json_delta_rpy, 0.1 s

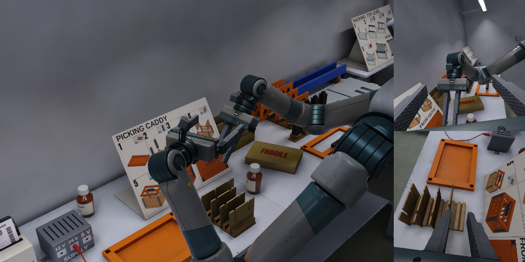R 557 176 179, 5 61 -79, 100 -8 0, 30. L 461 306 391, 23 -97 -7, -97 -23 1, 128. Base. Camera -241 1135 985, 60 -63 -49, -74 -67 -3

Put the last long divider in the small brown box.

{"right": {"position": {"x": -5.0, "y": 11.4, "z": -8.3}}, "left": {"position": {"x": -0.1, "y": 0.3, "z": -0.1}}}
